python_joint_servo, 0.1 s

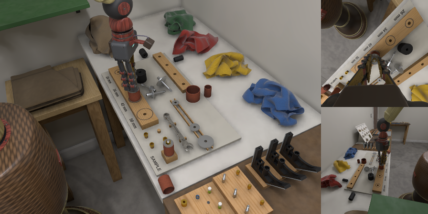R joints -7 8 32 105 0 35 -131, 509 58 103, 0 0 -100, 67 74 0, 20. Torso joints 250. Base. Camera 310 -681 705, 27 67 -69, 90 -43 -7
arm.servo_j([-0.119, 0.139, 0.561, 1.829, 0.002, 0.610, -2.286])
arm.gripper.move(0.020)
torso.move(0.250)
base.move(0.000, 0.000, 0.000)

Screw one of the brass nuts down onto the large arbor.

arm.servo_j([-0.121, 0.136, 0.563, 1.833, -0.008, 0.601, -2.346])
arm.gripper.move(0.010)
